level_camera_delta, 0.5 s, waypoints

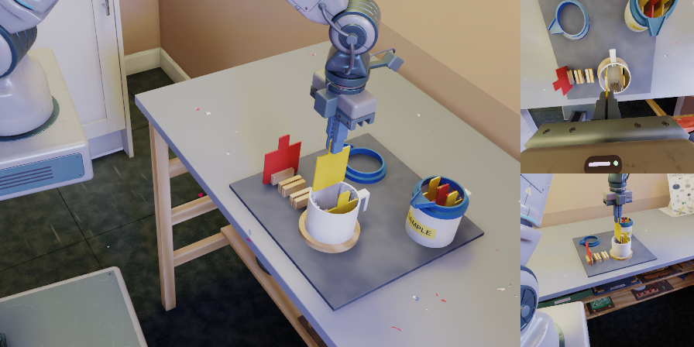R 165 667 843, 0 100 0, 53 0 -85, 2. Base. Camera 1687, 4 66 75, 100 -6 0

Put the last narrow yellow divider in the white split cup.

R500533500500500500498 B500500500
